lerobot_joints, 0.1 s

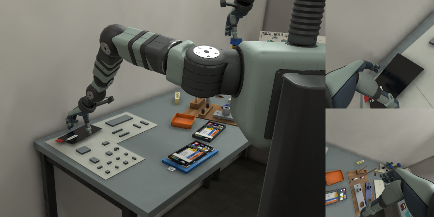R joints 142 -2 57 75 61 -23 -11, 562 12 402, 0 0 -100, 100 0 0, 81, tips 13 -10 103, 18 89 104, 3 90 105, -11 90 102. L joints 104 47 14 68 26 7 -3, 521 574 30, 0 0 -100, -58 -82 0, 81, tips 13 11 103, 20 -89 104, 5 -86 106, -8 -34 55. Torso joints 822. Base. Camera -673 388 618, 92 -10 -38, -9 -99 5
{"right_j1.pos": 141.9, "right_j2.pos": -2.5, "right_j3.pos": 57.4, "right_j4.pos": 75.2, "right_j5.pos": 61.0, "right_j6.pos": -22.5, "right_j7.pos": -10.8, "right_grip.pos": 100, "right_thumb_x.pos": 12.5, "right_thumb_y.pos": -10.3, "right_thumb_z.pos": 103.3, "right_index_x.pos": 17.8, "right_index_y.pos": 89.0, "right_index_z.pos": 104.3, "right_middle_x.pos": 3.3, "right_middle_y.pos": 89.6, "right_middle_z.pos": 105.3, "right_ring_x.pos": -10.6, "right_ring_y.pos": 89.9, "right_ring_z.pos": 102.2, "left_j1.pos": 104.2, "left_j2.pos": 46.6, "left_j3.pos": 14.0, "left_j4.pos": 67.8, "left_j5.pos": 26.2, "left_j6.pos": 7.5, "left_j7.pos": -3.0, "left_grip.pos": 100, "left_thumb_x.pos": 12.8, "left_thumb_y.pos": 10.5, "left_thumb_z.pos": 103.3, "left_index_x.pos": 19.7, "left_index_y.pos": -89.0, "left_index_z.pos": 104.3, "left_middle_x.pos": 5.1, "left_middle_y.pos": -86.0, "left_middle_z.pos": 105.6, "left_ring_x.pos": -8.4, "left_ring_y.pos": -33.6, "left_ring_z.pos": 55.3, "t1.pos": 821.5, "forward.pos": 0.0, "left.pos": 0.0, "turn_left.pos": 0.0}

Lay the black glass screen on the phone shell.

{"right_j1.pos": 141.9, "right_j2.pos": -2.5, "right_j3.pos": 57.4, "right_j4.pos": 75.2, "right_j5.pos": 61.0, "right_j6.pos": -22.5, "right_j7.pos": -10.8, "right_grip.pos": 100, "right_thumb_x.pos": 12.5, "right_thumb_y.pos": -10.3, "right_thumb_z.pos": 103.3, "right_index_x.pos": 17.8, "right_index_y.pos": 89.0, "right_index_z.pos": 104.3, "right_middle_x.pos": 3.3, "right_middle_y.pos": 89.6, "right_middle_z.pos": 105.3, "right_ring_x.pos": -10.6, "right_ring_y.pos": 89.9, "right_ring_z.pos": 102.2, "left_j1.pos": 104.1, "left_j2.pos": 46.6, "left_j3.pos": 14.0, "left_j4.pos": 67.8, "left_j5.pos": 26.2, "left_j6.pos": 7.5, "left_j7.pos": -3.0, "left_grip.pos": 100, "left_thumb_x.pos": 12.9, "left_thumb_y.pos": 10.1, "left_thumb_z.pos": 103.4, "left_index_x.pos": 19.4, "left_index_y.pos": -89.1, "left_index_z.pos": 103.9, "left_middle_x.pos": 5.3, "left_middle_y.pos": -89.6, "left_middle_z.pos": 105.5, "left_ring_x.pos": -8.3, "left_ring_y.pos": -33.6, "left_ring_z.pos": 55.4, "t1.pos": 821.5, "forward.pos": -0.1, "left.pos": 0.0, "turn_left.pos": 0.0}
